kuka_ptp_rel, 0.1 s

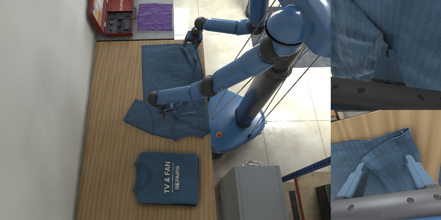R joints 21 -21 99 5 -66 -113, 326 -292 40, 23 0 -97, -97 1 -23, 70. L joints -4 26 40 2 -93 -86, 445 180 36, -45 0 -89, 89 0 -45, 2. Torso joints 845. Base. Camera 450 786 1499, 3 -39 -92, -100 1 -3

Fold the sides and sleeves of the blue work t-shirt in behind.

R: PTP_REL {A1 -0.02, A2 0.08, A3 0.61, A4 0.04, A5 -0.91, A6 0.51}
L: PTP_REL {A1 0.00, A2 0.04, A3 -0.11, A4 0.00, A5 0.06, A6 0.00}
L: GRIP(0.0)
